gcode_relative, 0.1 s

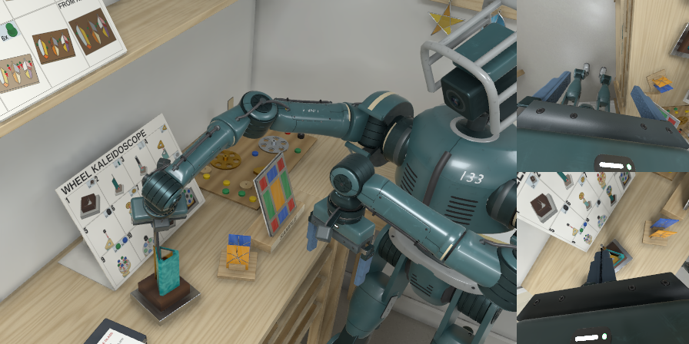R 563 -413 265, -25 -48 -84, -88 47 -1, 1. L 415 -31 341, 0 0 -100, 0 -100 0, 110. Base. Camera 1119 415 1145, -58 -55 -60, -72 69 6

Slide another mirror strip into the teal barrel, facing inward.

T1 G91 G1 X0.0 Y0.0 Z-14.8 A0.4 B0.1 C0.0 S0.5
